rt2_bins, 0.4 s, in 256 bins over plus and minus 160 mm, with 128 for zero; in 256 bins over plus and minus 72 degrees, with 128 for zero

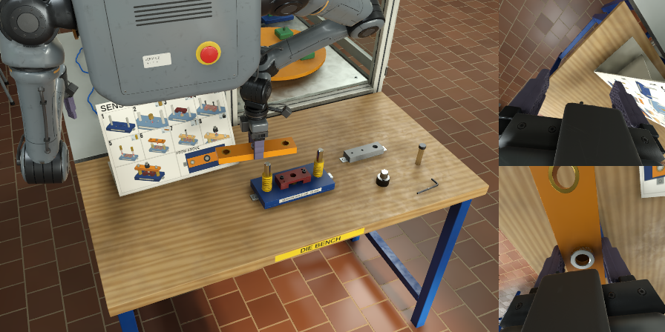R 224 -250 189, 0 0 -100, 100 -7 0, 56. L 380 300 294, 0 0 -100, 63 -77 0, 94. Base. Camera -938 119 1144, 73 -22 -64, -29 -96 0

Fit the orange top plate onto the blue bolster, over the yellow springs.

0 125 53 130 129 128 141 131 128 128 128 128 128 128 0 128 128 128
